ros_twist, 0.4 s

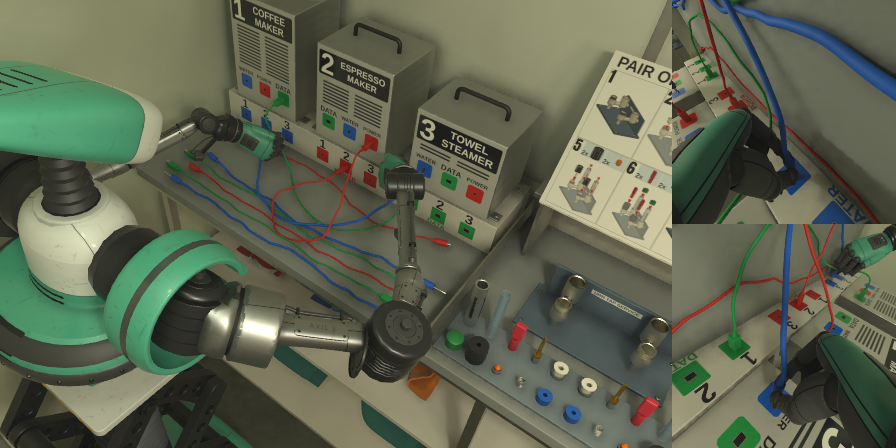R 667 -208 143, 91 -13 -39, -2 93 -36, 2, tips 15 35 124, 15 60 126, 7 45 63, -10 43 55, -22 42 50. L 665 197 38, 91 11 -40, 3 94 34, 3, tips 15 -34 125, 16 -59 126, 7 -45 63, -10 -43 56, -22 -42 50. Base. Camera -243 -651 983, 58 41 -71, 61 -79 4

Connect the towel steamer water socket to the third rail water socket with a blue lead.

right_twist: {linear: {x: 0.003, y: -0.001, z: 0.000}, angular: {x: -0.01, y: 0.02, z: 0.01}}
right_gripper: {position: 0.001}
right_thumb: {thumb_x: 0.001, thumb_y: 0.003, thumb_z: 0.000}
right_index: {index_x: 0.002, index_y: -0.002, index_z: -0.003}
right_middle: {middle_x: 0.000, middle_y: 0.000, middle_z: 0.000}
right_ring: {ring_x: 0.000, ring_y: 0.000, ring_z: 0.000}
right_little: {little_x: 0.000, little_y: 0.000, little_z: 0.000}
left_twist: {linear: {x: 0.004, y: 0.001, z: 0.000}, angular: {x: 0.01, y: 0.03, z: 0.00}}
left_gripper: {position: 0.000}
left_thumb: {thumb_x: 0.002, thumb_y: -0.004, thumb_z: -0.002}
left_index: {index_x: 0.001, index_y: 0.004, index_z: -0.002}
left_middle: {middle_x: 0.000, middle_y: 0.000, middle_z: 0.000}
left_ring: {ring_x: 0.000, ring_y: 0.000, ring_z: 0.000}
left_little: {little_x: 0.000, little_y: 0.000, little_z: 0.000}
cmd_vel: {linear: {x: 0.000, y: 0.000}, angular: {z: 0.000}}
